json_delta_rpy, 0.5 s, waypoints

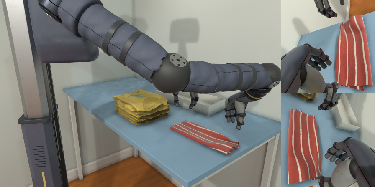R 601 -200 100, -1 0 -100, 4 100 0, 42, tips 15 19 124, 21 76 125, 4 75 125, -12 75 121, -28 77 109. L 487 8 99, 1 -3 -100, -85 52 -2, 41, tips 15 -19 124, 21 -75 125, 4 -74 125, -13 -75 122, -28 -77 110. Base. Camera 173 -854 442, 13 94 -30, 99 -15 -2

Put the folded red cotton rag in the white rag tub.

{"right": {"position": {"x": -7.8, "y": -8.2, "z": 4.6}, "rotation": {"roll": 0.9, "pitch": -0.6, "yaw": 17.1}, "grip": 0.40, "thumb": {"thumb_x": 0.1, "thumb_y": 1.5, "thumb_z": 0.0}, "index": {"index_x": 0.0, "index_y": -1.4, "index_z": 1.0}, "middle": {"middle_x": 0.0, "middle_y": -1.0, "middle_z": 0.0}, "ring": {"ring_x": 0.0, "ring_y": -1.3, "ring_z": 0.0}, "little": {"little_x": 0.0, "little_y": -1.1, "little_z": 0.0}}, "left": {"position": {"x": -14.8, "y": -6.7, "z": 5.2}, "rotation": {"roll": -0.2, "pitch": -1.3, "yaw": -16.2}, "grip": 0.36, "thumb": {"thumb_x": 0.0, "thumb_y": -3.0, "thumb_z": 0.0}, "index": {"index_x": 0.0, "index_y": 1.9, "index_z": 0.0}, "middle": {"middle_x": 0.0, "middle_y": 1.2, "middle_z": 0.0}, "ring": {"ring_x": 0.0, "ring_y": 0.5, "ring_z": 0.0}, "little": {"little_x": 0.1, "little_y": 0.1, "little_z": 0.0}}}
